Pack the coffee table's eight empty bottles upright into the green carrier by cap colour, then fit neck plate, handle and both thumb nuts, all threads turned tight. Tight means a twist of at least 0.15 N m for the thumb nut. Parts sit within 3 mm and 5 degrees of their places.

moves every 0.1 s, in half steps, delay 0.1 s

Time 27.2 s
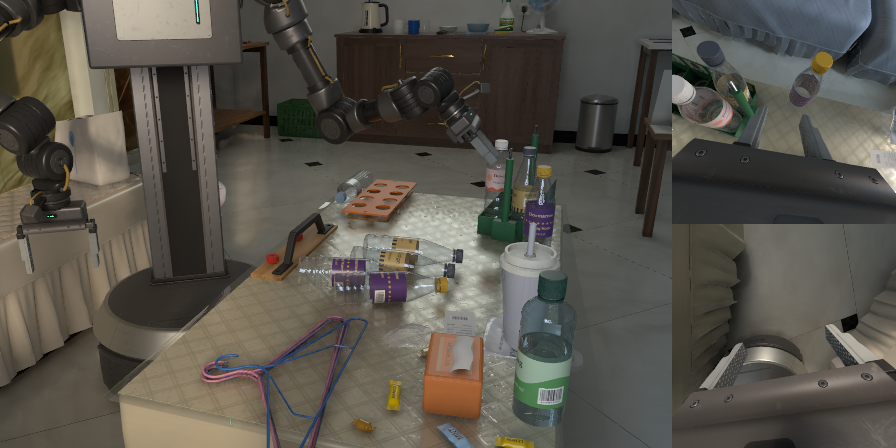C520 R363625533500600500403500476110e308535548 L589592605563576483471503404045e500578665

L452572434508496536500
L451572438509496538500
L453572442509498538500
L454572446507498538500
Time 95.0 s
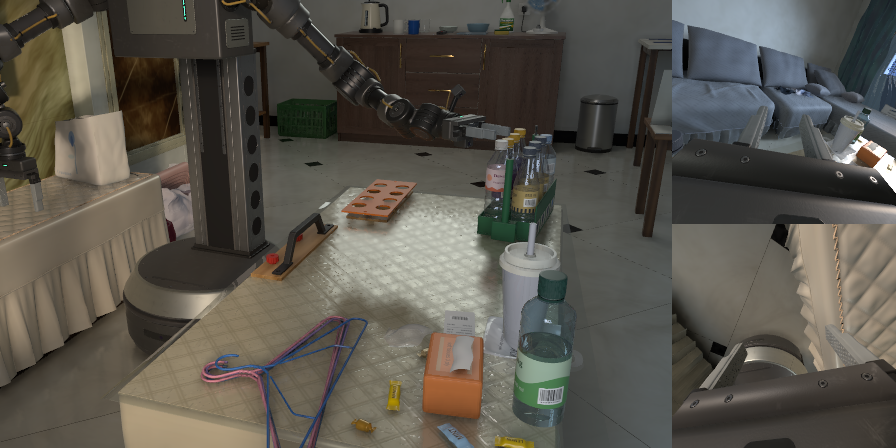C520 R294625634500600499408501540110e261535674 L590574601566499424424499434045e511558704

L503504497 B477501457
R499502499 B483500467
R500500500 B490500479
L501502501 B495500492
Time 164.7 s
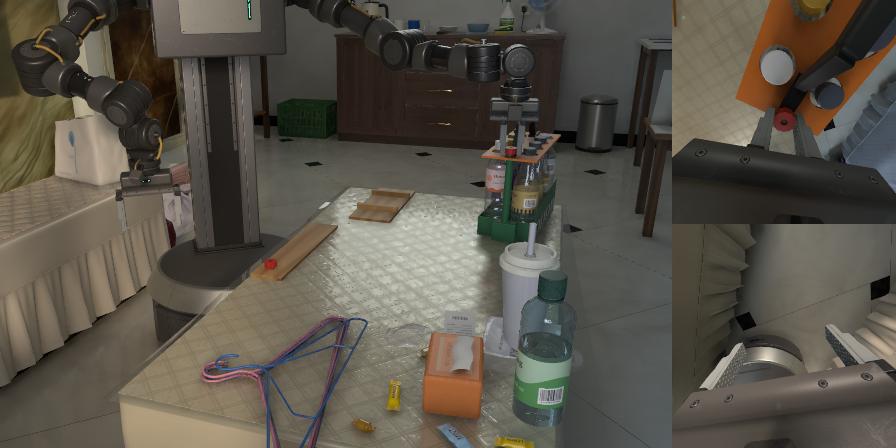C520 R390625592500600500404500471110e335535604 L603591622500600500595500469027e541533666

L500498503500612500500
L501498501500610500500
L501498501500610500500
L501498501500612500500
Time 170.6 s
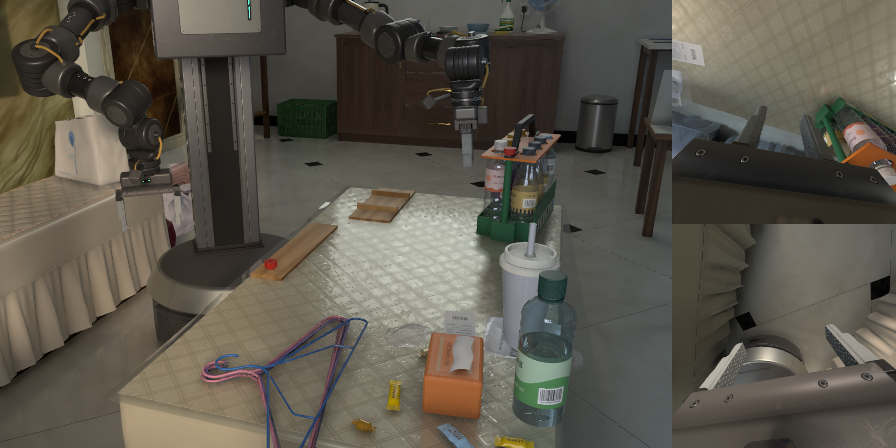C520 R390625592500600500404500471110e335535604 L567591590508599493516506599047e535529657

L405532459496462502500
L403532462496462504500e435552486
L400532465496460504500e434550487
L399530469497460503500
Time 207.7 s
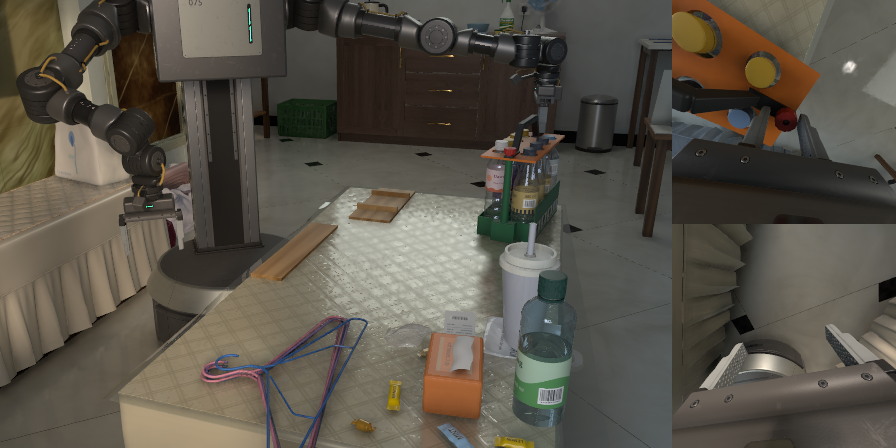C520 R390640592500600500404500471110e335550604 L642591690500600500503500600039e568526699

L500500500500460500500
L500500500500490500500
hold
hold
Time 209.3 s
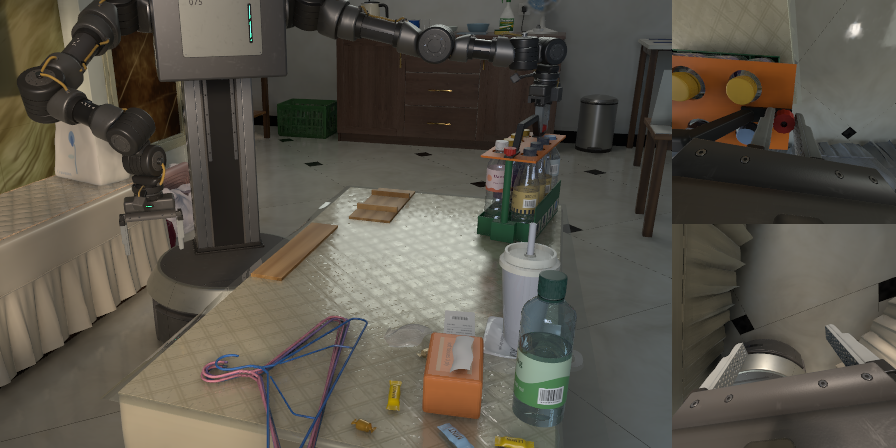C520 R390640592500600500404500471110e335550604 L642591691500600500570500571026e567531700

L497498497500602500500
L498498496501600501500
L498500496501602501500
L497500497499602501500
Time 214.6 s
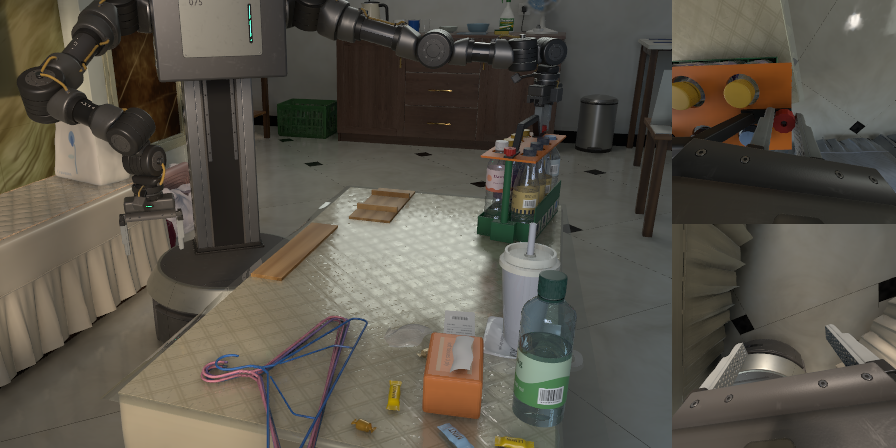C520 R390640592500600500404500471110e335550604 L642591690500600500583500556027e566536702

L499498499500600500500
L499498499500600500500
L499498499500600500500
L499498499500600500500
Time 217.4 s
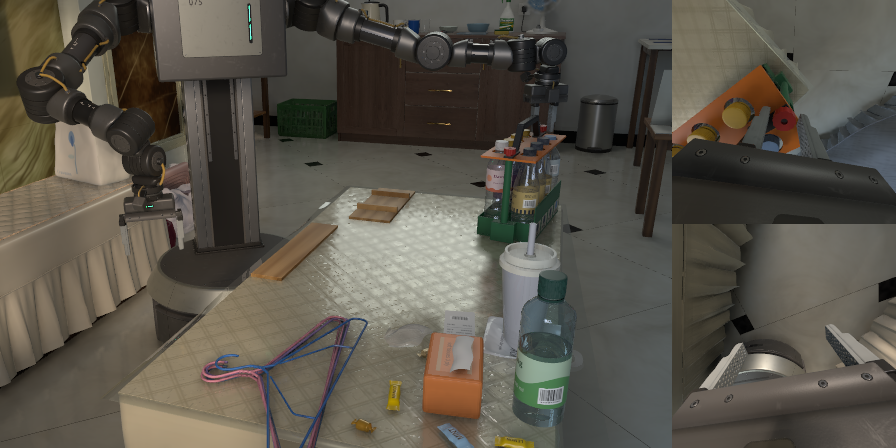C520 R390640592500600500404500471110e335550604 L642591690500600500595500532039e566536703

L500500500501390499500
L500500500500390500500
L500498503500392500500
L499498501500392500500
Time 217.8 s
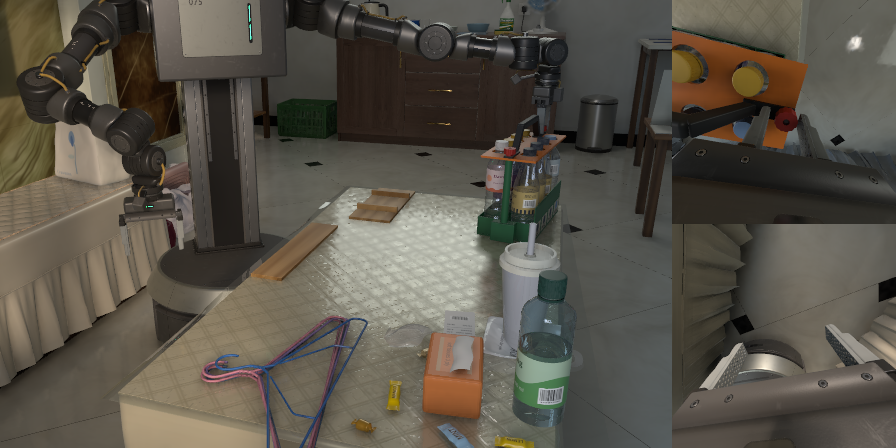C520 R390640592500600500404500471110e335550604 L642591690500600500533500595039e568528700

L500500500500400500500e503486497
L501500499501436501500
L500500500501476501500
Le497506500
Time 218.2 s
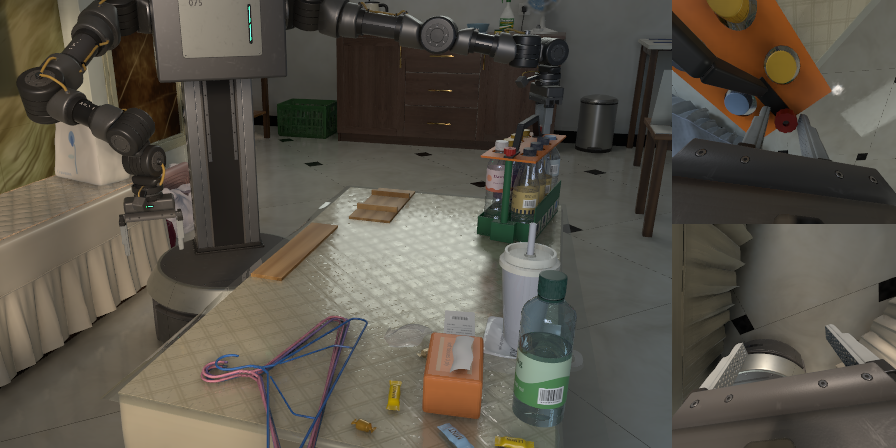C520 R390640592500600500404500471110e335550604 L642592690499600501485499599039e568525699

hold
hold
L499500499500500500483
hold
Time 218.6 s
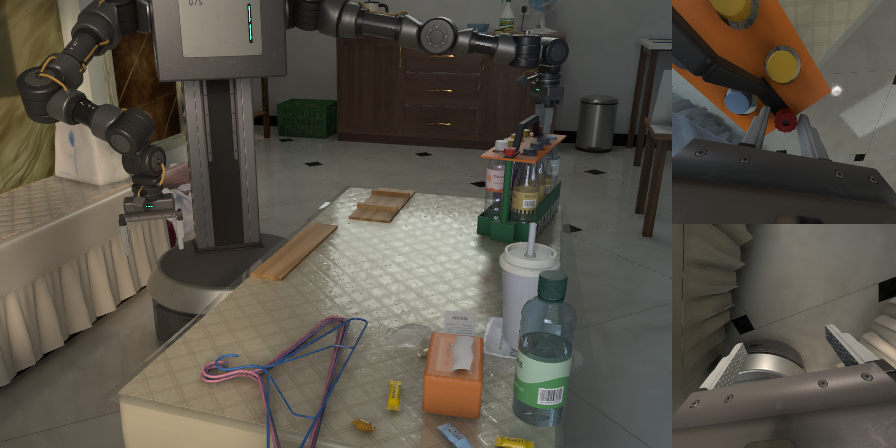C520 R390640592500600500404500471110e335550604 L642591690500600501485499599039e568526699

L500500500
hold
L500500500500508500500
L500500500500542500500
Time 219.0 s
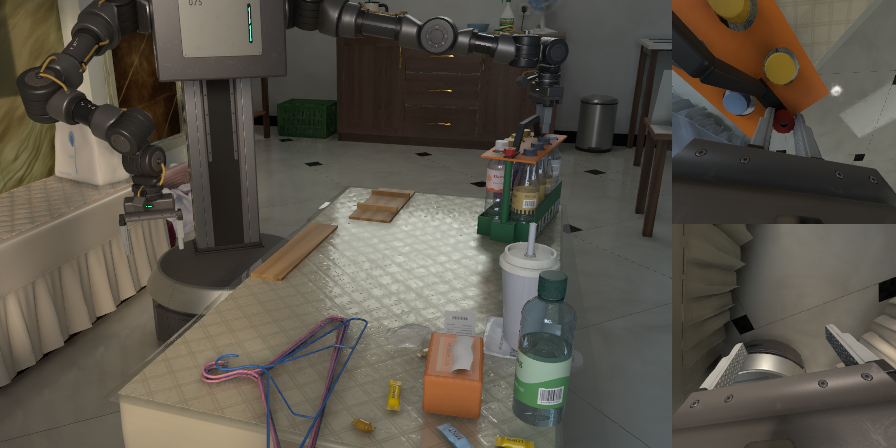C520 R390640592500600500404500471110e335550604 L642591690500600501487499599026e568526700

L500500500500578500495
L501500499500596500500e493534507
L500500497500602500500
L499500499500600500500
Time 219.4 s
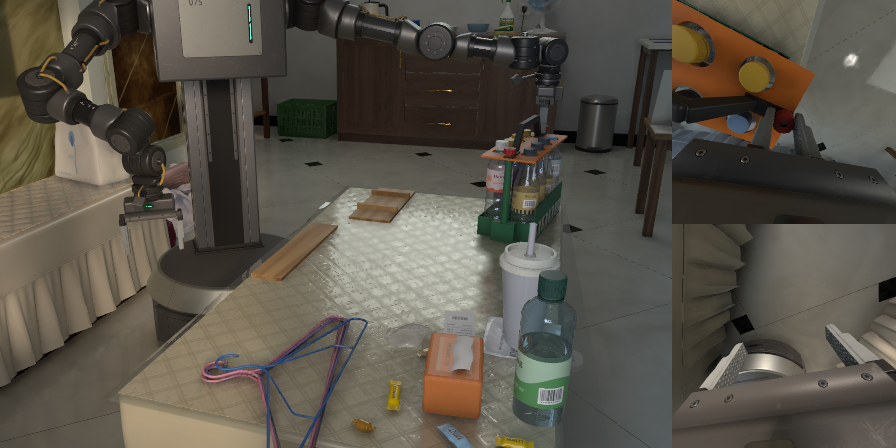C520 R390640592500600500404500471110e335550604 L642591690500600501541499591026e567530700

L499500499499598501500
L497500497499600501500
L497500497499600501500
L497500497499600501500
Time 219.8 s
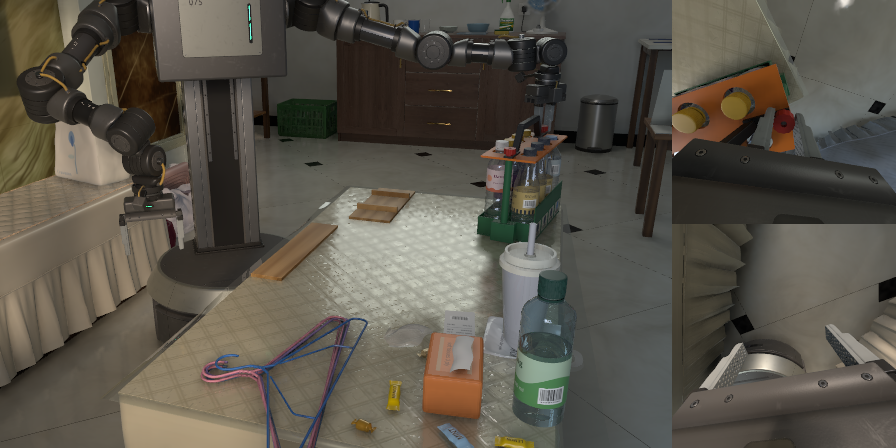C520 R390640592500600500404500471110e335550604 L642591690500600501592499540026e566536703

L497500497499600501500
L497500497499600501500
L497500497500602503500
L497500497500600503500
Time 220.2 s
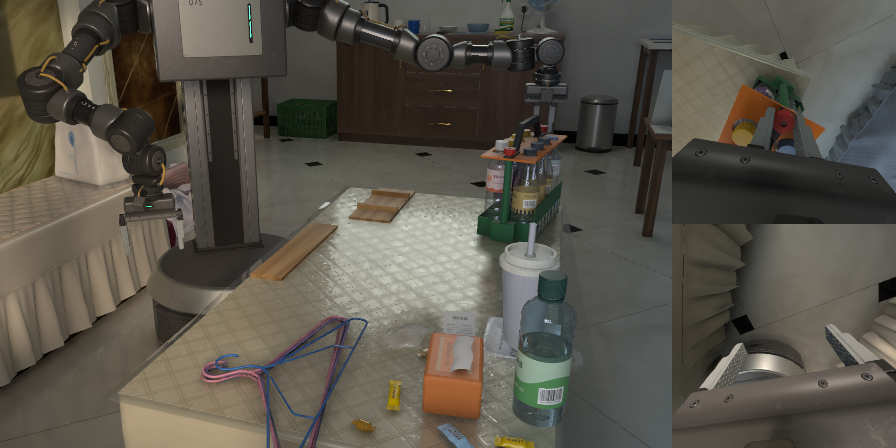C520 R390640592500600500404500471110e335550604 L643591690501600500595500468026e566538706

L496500496500600503500e508476515
L496500496500600503500
L494498498500594503500
L494498498500560503500
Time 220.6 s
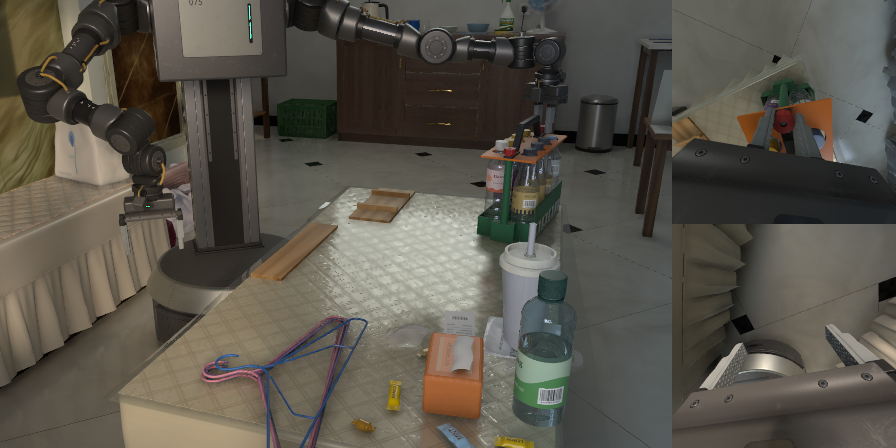C520 R390640592500600500404500471110e335550604 L643591690501600501541500409026e569532710

hold
hold
hold
L497500497500500500513
hold
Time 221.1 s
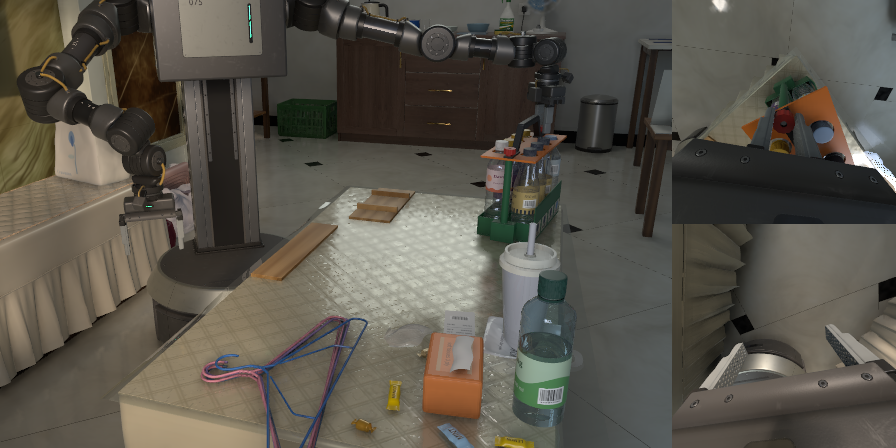C520 R390640592500600500404500471110e335550604 L643591690500600501532500405026e569532710

hold
hold
L500498500499490501500
L501500499500476500500
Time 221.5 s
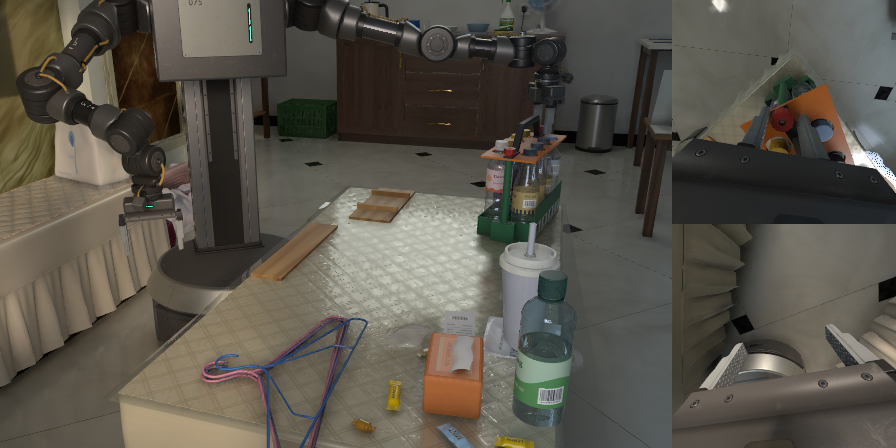C520 R390640592500600500404500471110e334550604 L642592689500600501531500405039e569532710

L501500499500450500500
L500500497500418500500
L500500500500398500500
L500500500500392500500
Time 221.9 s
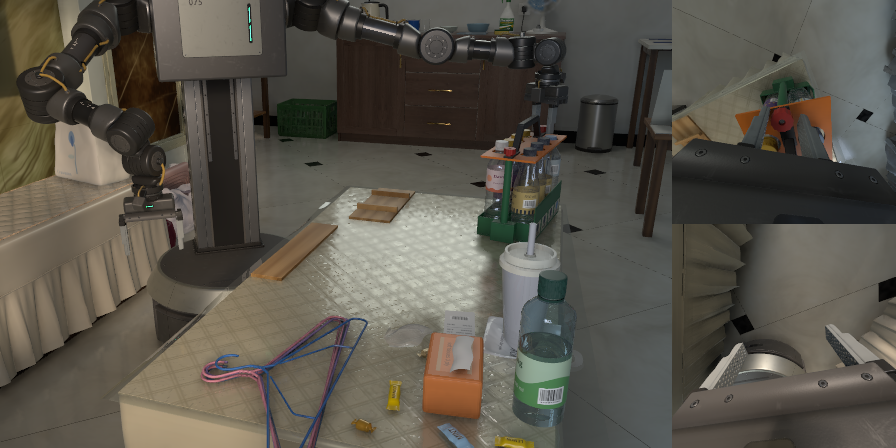C520 R390640592500600500404500471110e335550604 L642592689500600500571500429039e567536707

L499500501500390500500
L500500500501392499500
L500500500503392500500
L500498500500392500500e502486486
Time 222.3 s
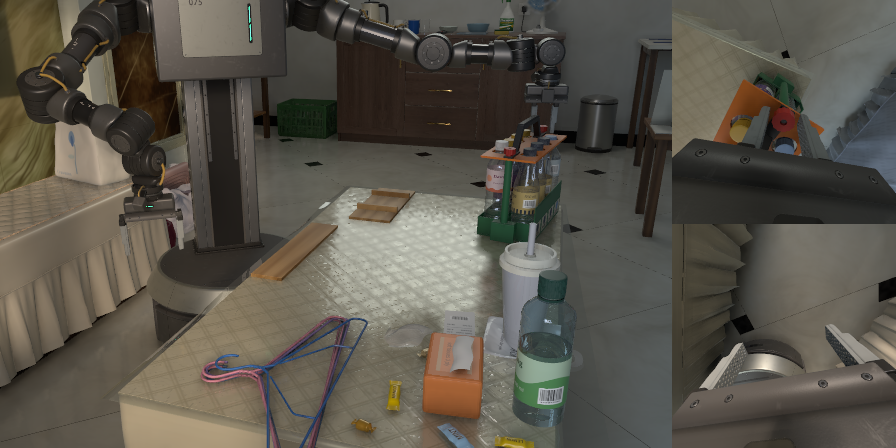C520 R390640592500600500404500471110e335550604 L642592689500600500600500503039e566536704

L500498500500392500500
L500500500501392499500
L500498500501392499500e506470484
L500500500501392499500
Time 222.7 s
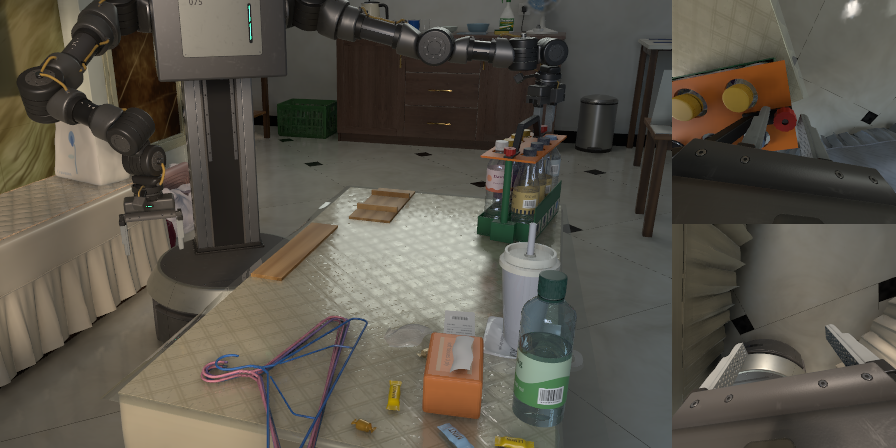C520 R390640592500600500404500471110e335550604 L642592689500600500567500574039e567531700

L501498501500392500500e505468494
L499498501500392500500
L497500500500416500500
L497500500500458500500
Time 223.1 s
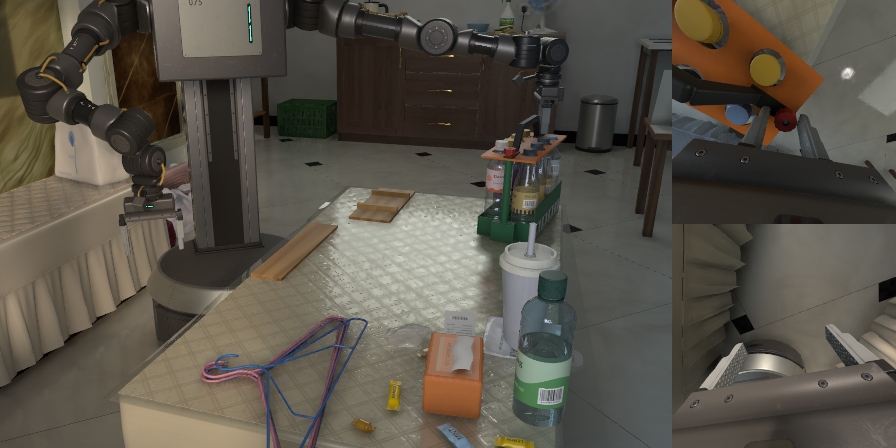C520 R390640592500600500404500471110e335550604 L642592689500600500503500600039e568526700

hold
hold
L500500500500502500482
hold
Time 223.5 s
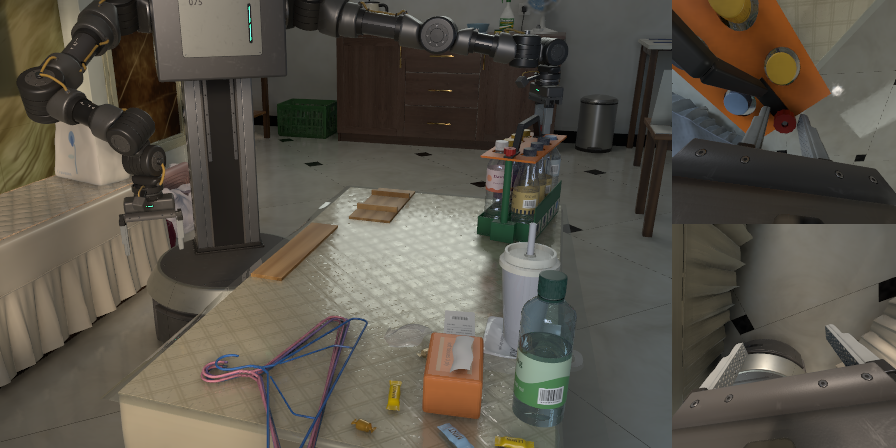C520 R390640592500600500404500471110e335550604 L642592690500600500485500599039e568525699

hold
L500498497500500500500
L500498497500506500500
L501498499500540500500
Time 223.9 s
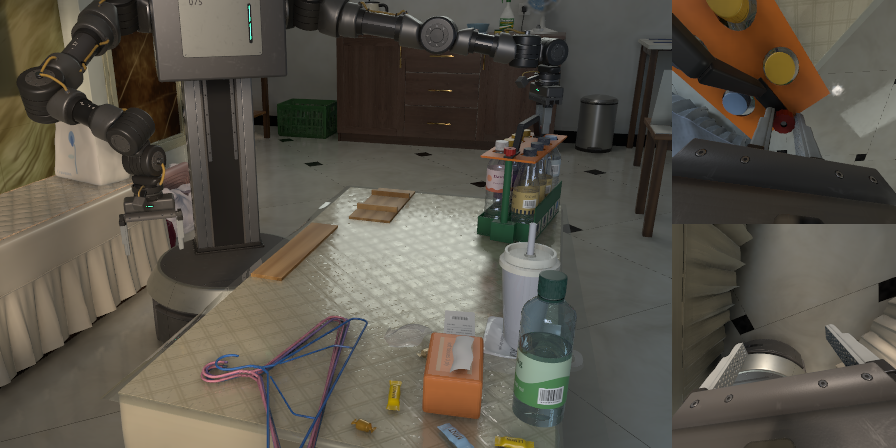C520 R390640592500600500404500471110e335550604 L642592690500600500485500599027e568525699

L501498499500578500500e496520504
L501498499500598500500
L499498499500600500500
L499498499500600500500
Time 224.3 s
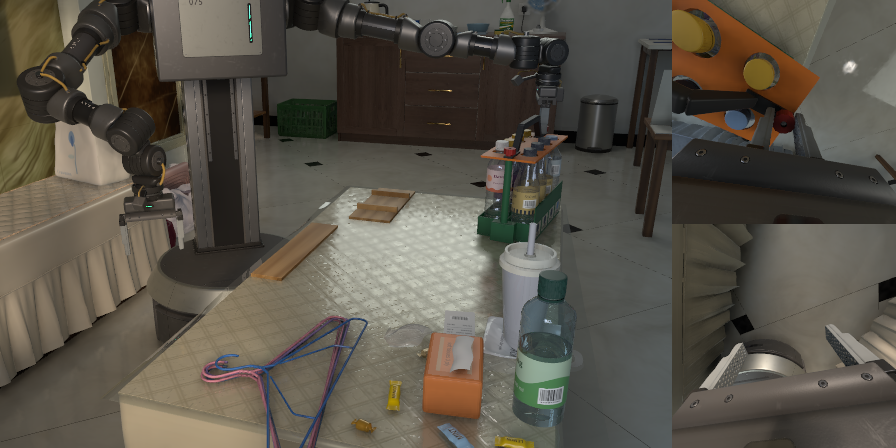C520 R390640592500600500404500471110e335550604 L643592690500600500540500591027e567530701

L499498499500602500500e494534513
L499498499500602500500
L499498499500600500500
L499498499500600500500
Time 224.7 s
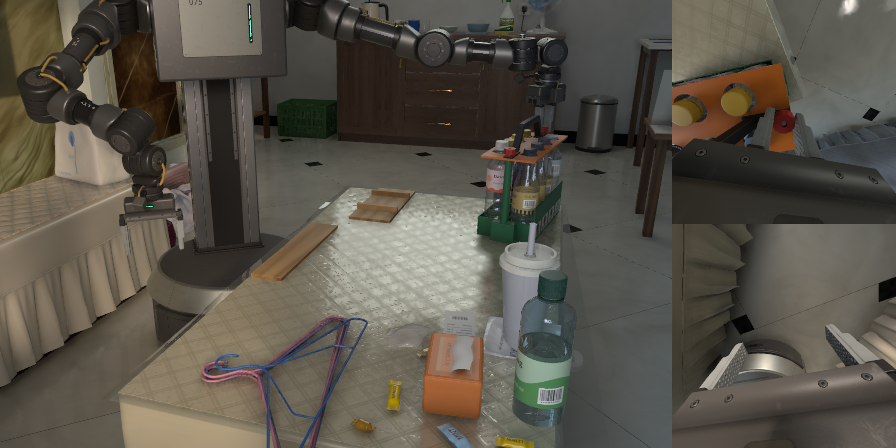C520 R390640592500600500404500471110e335550604 L643592690500600500592500539027e566536703

L499498499500598500500
L497498497500600500500
L497498497500600500500
L499500499500600503500e508478515
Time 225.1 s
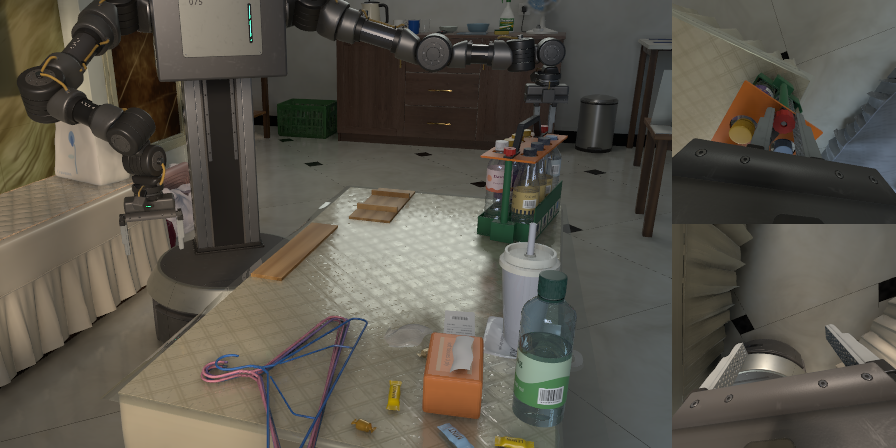C520 R390640592500600500404500471110e335550604 L643592690500600501594500467027e566538706

L499500499500598503500e514464518
L497498497500600500500
L497498497500594500500
L497498497499560501500
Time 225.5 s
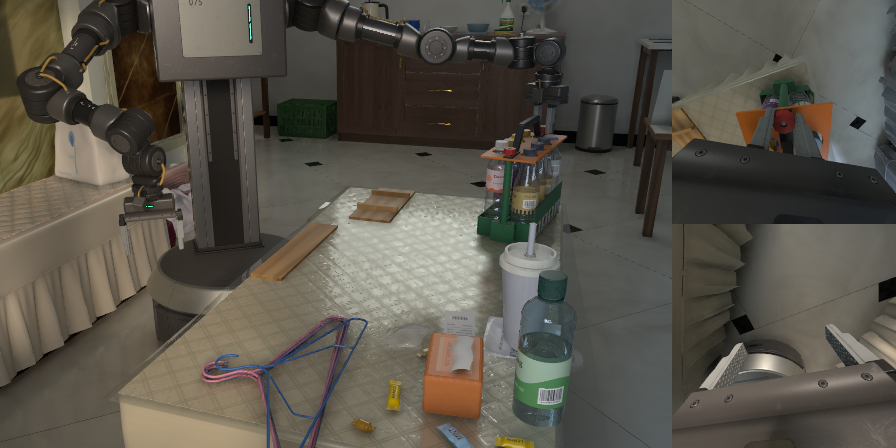C520 R390640592500600500404500471110e335550604 L643592690501600501548500413027e569532709

hold
hold
hold
L500498497500530500500
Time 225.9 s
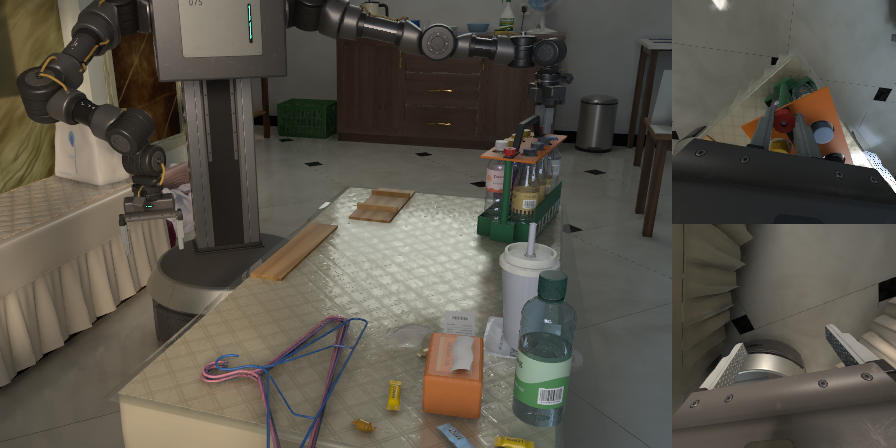C520 R390640592500600500404500471110e335550604 L642592690500600500533500405027e569531710

L500498497500554500500
L500498500500540500500
hold
hold
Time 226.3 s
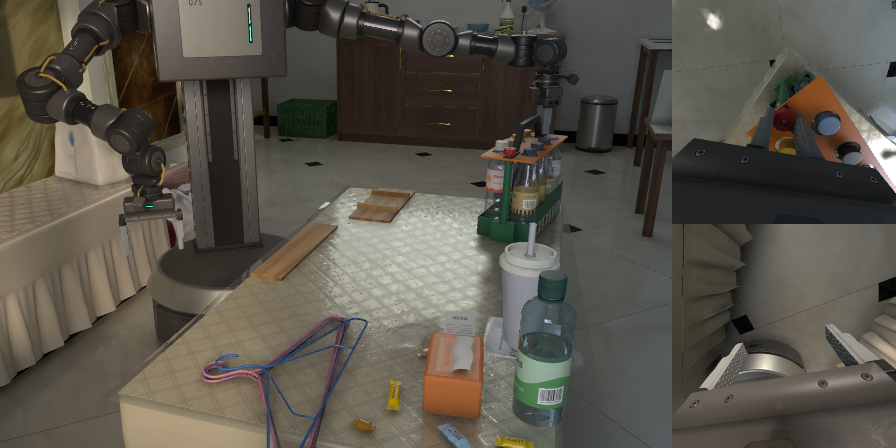C520 R390640592500600500404500471110e335550604 L642592689500600500508500400027e570529710

L500498500500500500513
hold
hold
hold
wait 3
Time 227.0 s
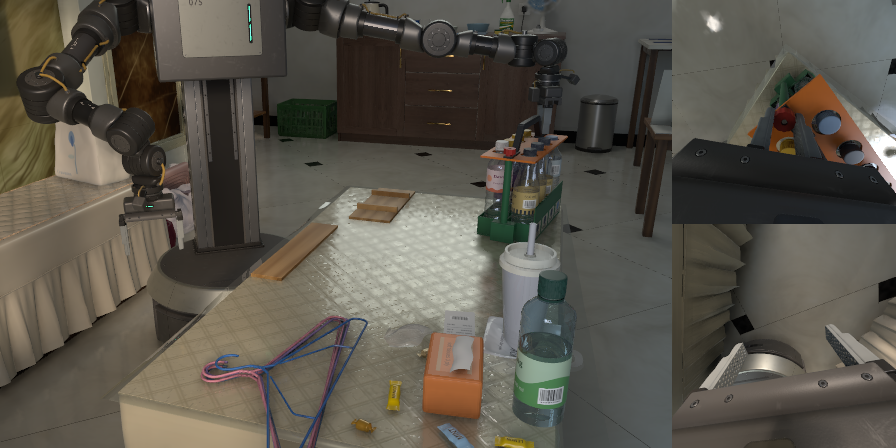C520 R390640592500600500404500471110e335550604 L642592689500600500507500400026e570528710

hold
L499496501
L499478501
L500456500
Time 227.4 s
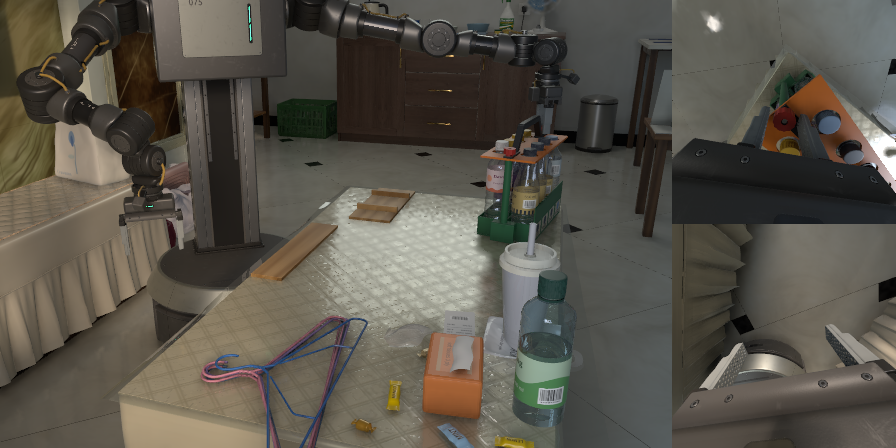C520 R390640592500600500404500471110e335550604 L642591689500600500507500400040e570528710

L499442499
L499434499
L500432500
L499432501
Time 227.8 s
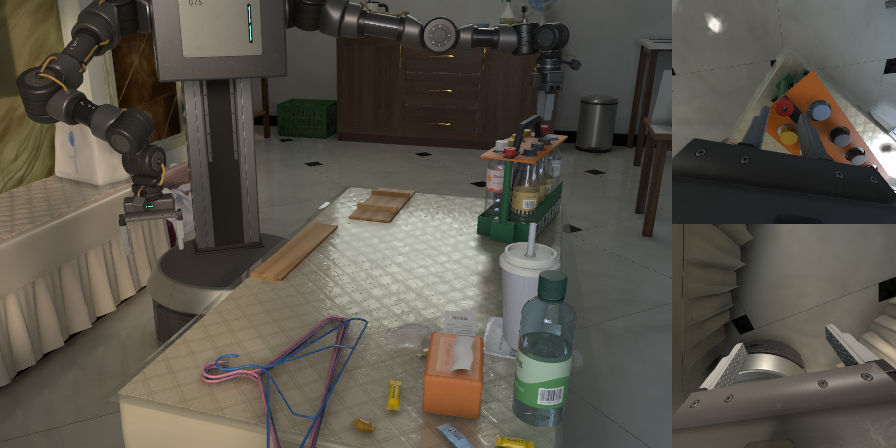C520 R390640592500600500404500471110e335550604 L642580689500600500507500400040e570526710

L499432501
L500432500
L500442500
L500452500
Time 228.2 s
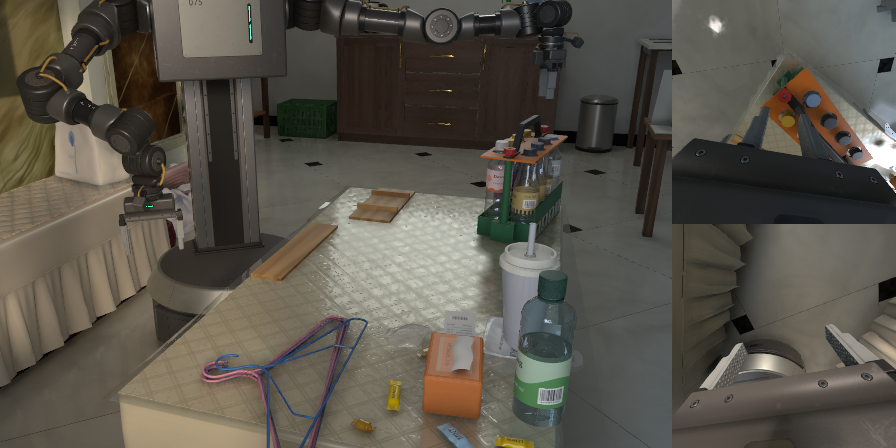C520 R390640592500600500404500471110e335550604 L642564689500600500507500400040e571519709

L500472500
hold
hold
hold
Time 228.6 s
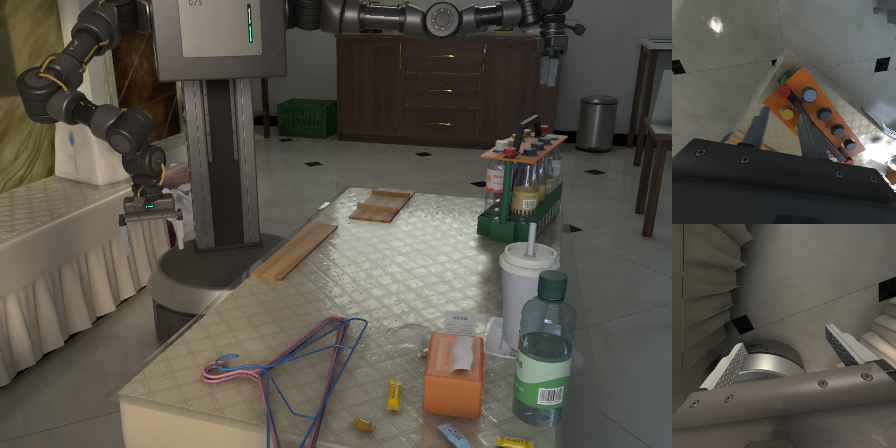C520 R390640592500600500404500471110e335550604 L642559689500600500507500400040e571518709

hold
hold
L501512490500508497500
L500526479500514494500
L501534472500518494500
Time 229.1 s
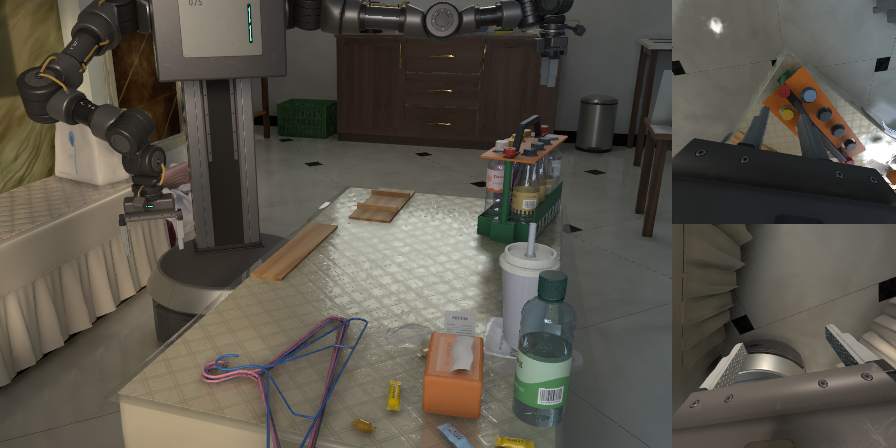C520 R390640592500600500404500471110e335550604 L643561688502600500503500400040e571520708

L502536470498520493500
L502538467498522490500e495520493
L502538467498520490500
L502538467499520492500
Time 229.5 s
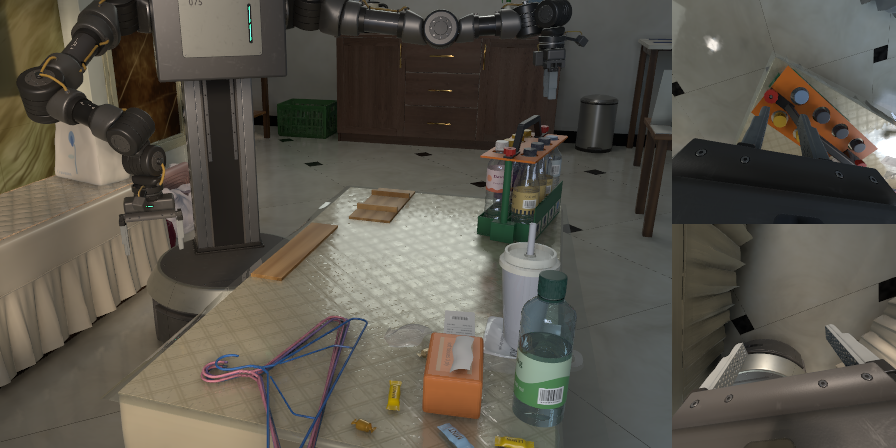C520 R390640592500600500404500471110e335550604 L643568682507600499490500400040e570523706

L502540467499520492500
L502546470499520492500
L503550476498516493500
L502554483498512496500
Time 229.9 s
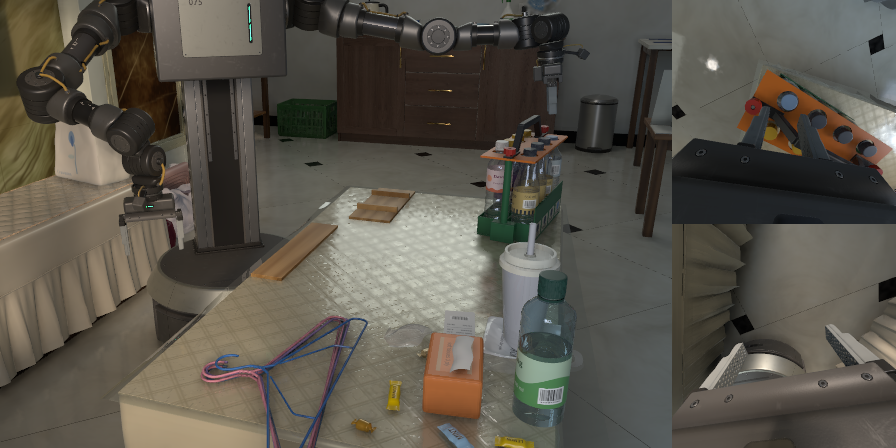C520 R390640592500600500404500471110e335550604 L643577675512599497476500403040e569528704

L501550490500506497500
L500540497
L500526500
L500514500
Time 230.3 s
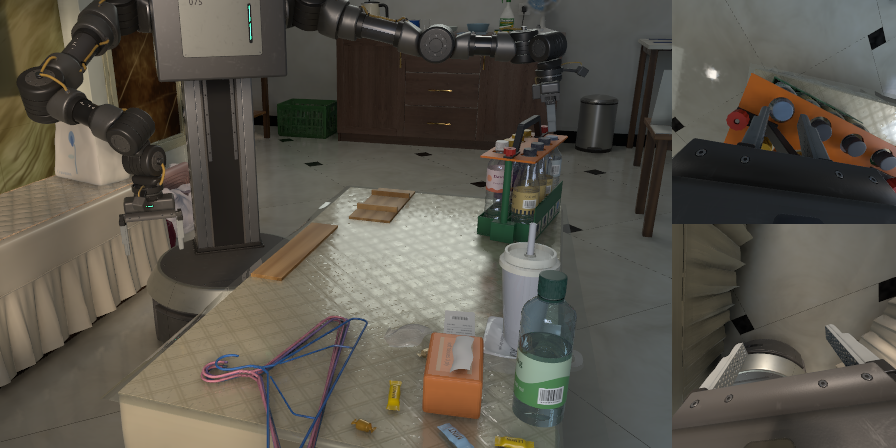C520 R390640592500600500404500471110e335550604 L644588673514599496470501405040e568532704

L500504500
hold
hold
hold
L500504500
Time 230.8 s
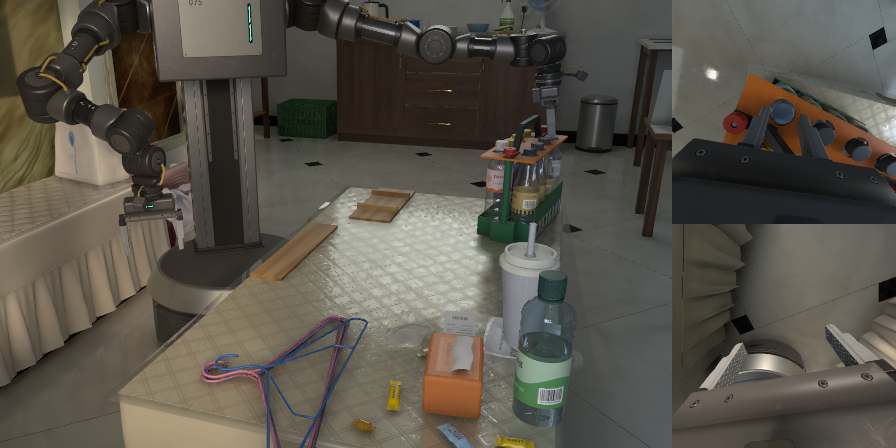C520 R390640592500600500404500471110e335550604 L644589673515599496470501405040e568532704

L501512501
L500514503
L500512503
L500506500499500499500
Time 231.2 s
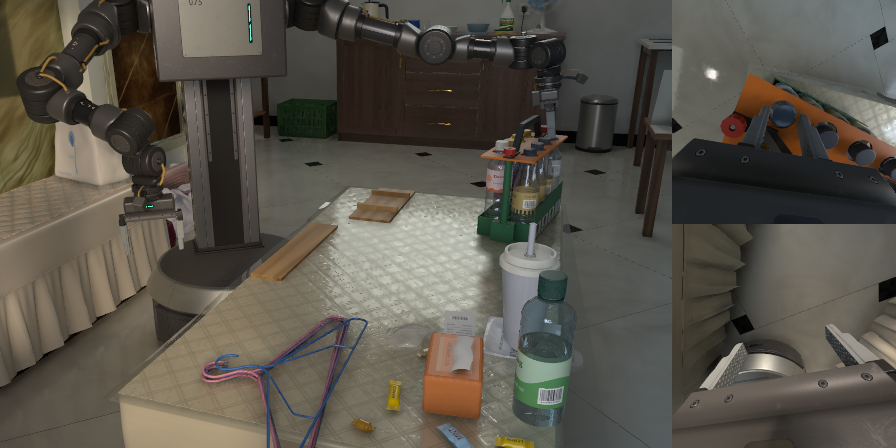C520 R390640592500600500404500471110e335550604 L644592673514599496470500404040e567533704

hold
L500500500
hold
L500500500500500500488
hold
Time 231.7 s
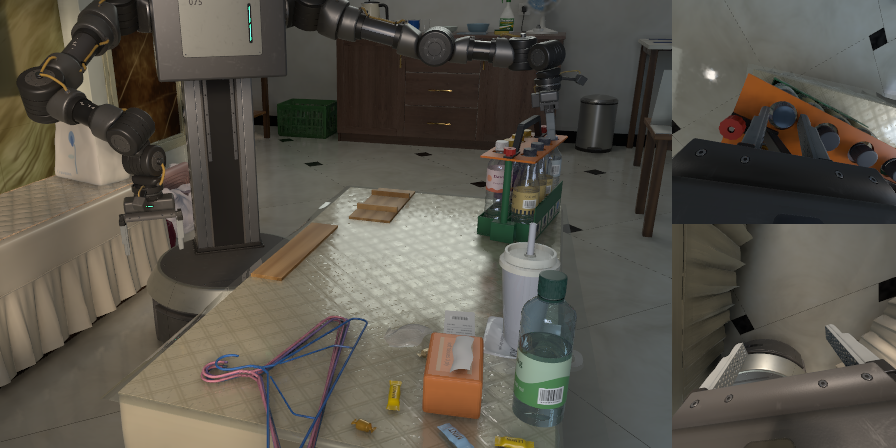C520 R390640592500600500404500471110e335550604 L644592673515599495470500404040e567533705

hold
hold
L500498500
L500496500
L499496501
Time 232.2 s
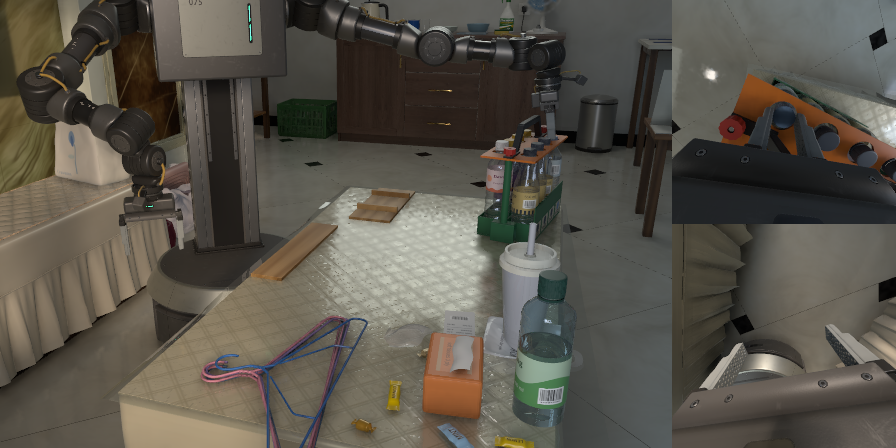C520 R390640592500600500404500471110e335550604 L644592673515599495470500404030e567533704

L499496504
L499500504
L499502504
L499504501
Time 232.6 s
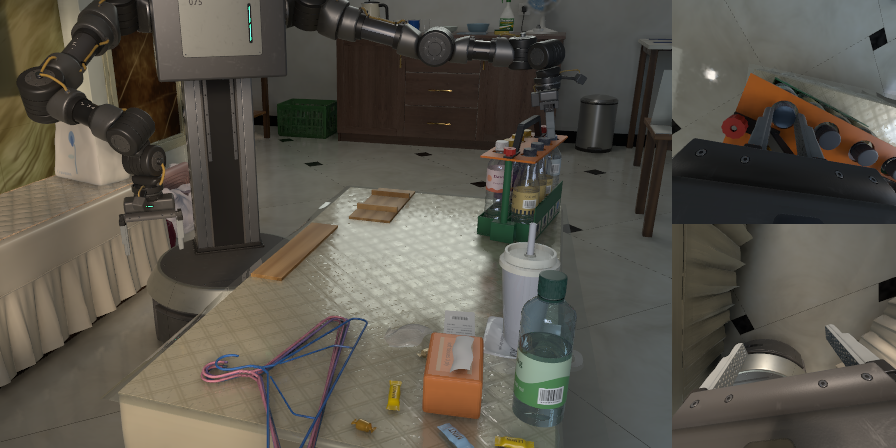C520 R390640592500600500404500471110e335550604 L644592674515599495470500404030e567534705

hold
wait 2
L500498500500500500510
hold
hold
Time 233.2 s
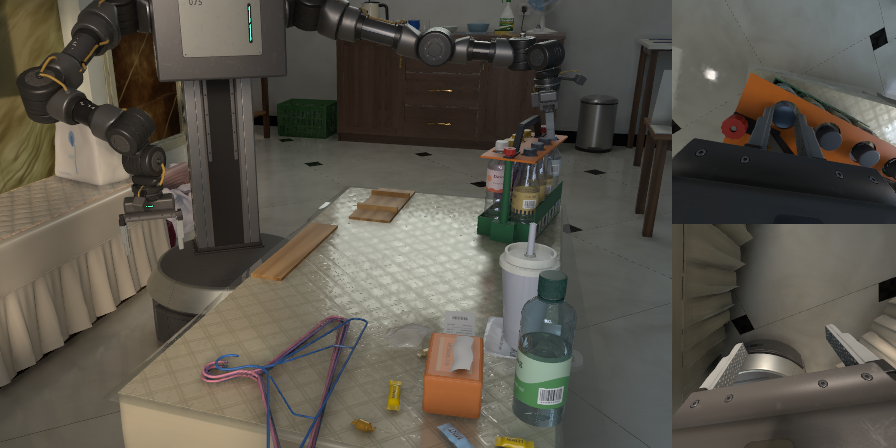C520 R390640592500600500404500471110e335550604 L644592674515599495470500404031e567534705

hold
L500488500
L500470500
L500452500
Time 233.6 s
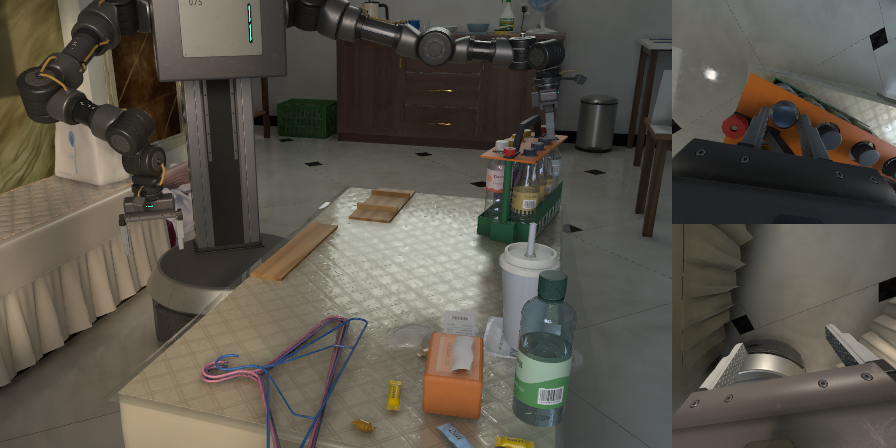C520 R390640592500600500404500471110e335550604 L644590674515599495471500404040e568533705

L500440500
L496436502
L490436502
L483438504
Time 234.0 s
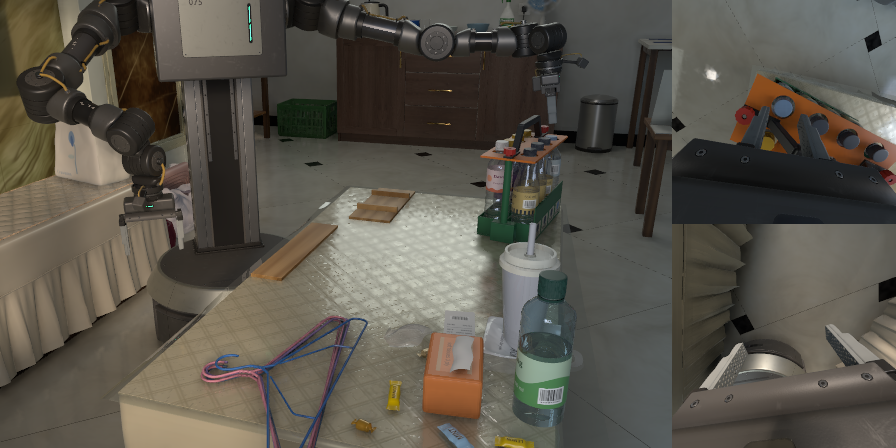C520 R390640592500600500404500471110e335550604 L643578674515599495470500404040e568530704

L473442506
L472448507
L475458507
L481472507
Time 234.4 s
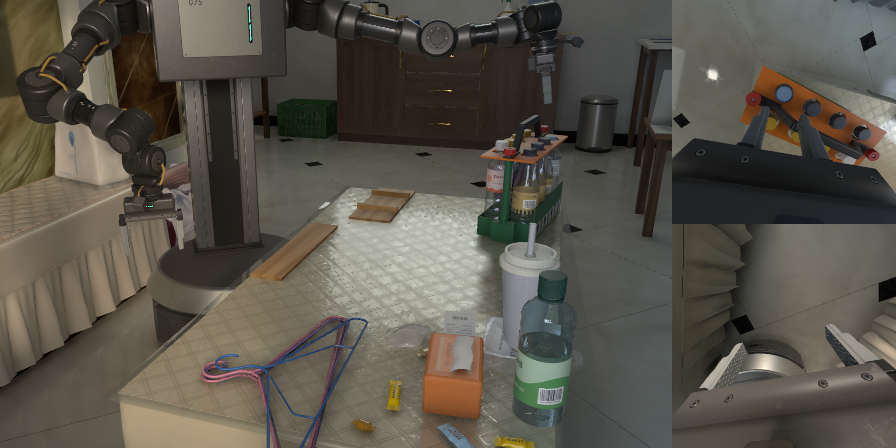C520 R390640592500600500404500471110e335550604 L638566675516599495471500404040e567530700

hold
L497498500
hold
hold
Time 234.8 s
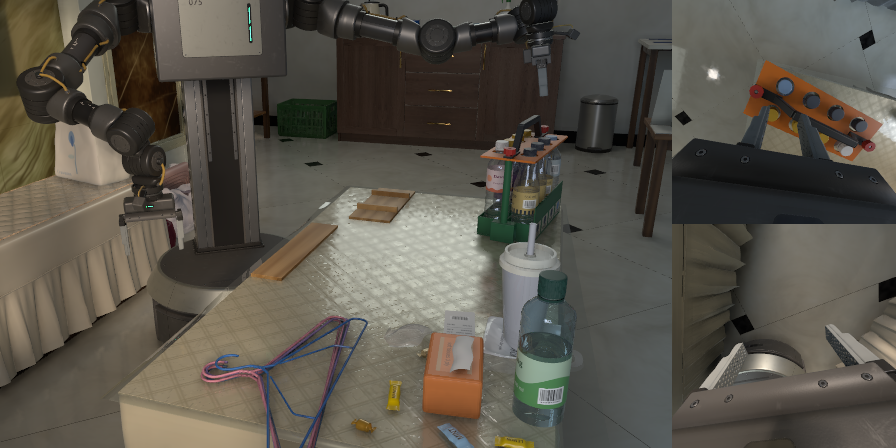C520 R390640592500600500404500471110e335550604 L637563676515599495470500404040e567530699

hold
hold
hold
hold
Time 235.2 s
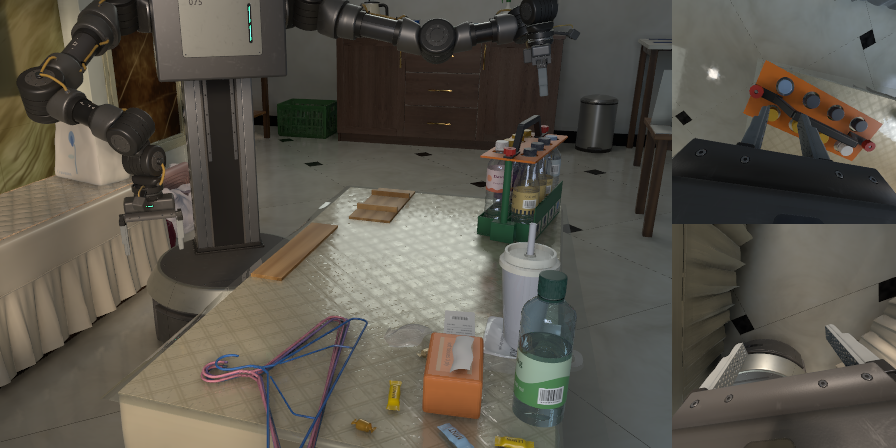C520 R390640592500600500404500471110e335550604 L637563676515599495470500404040e567530699

hold
hold
hold
hold
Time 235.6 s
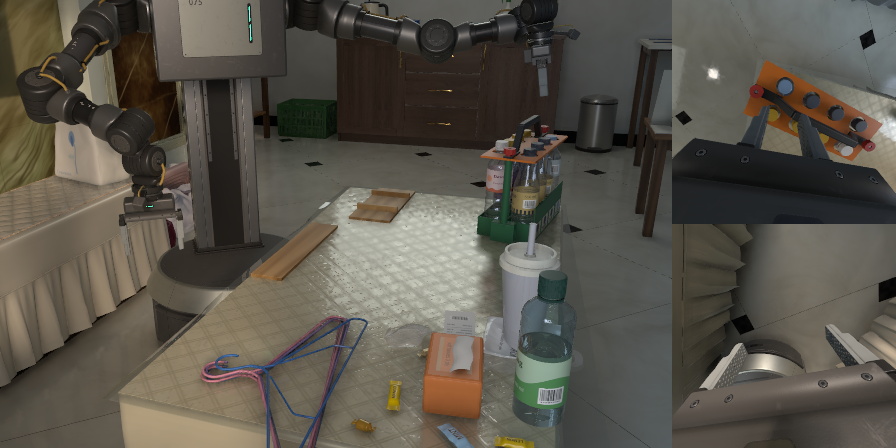C520 R390640592500600500404500471110e335550604 L637563676515599495470500404040e567530699

done
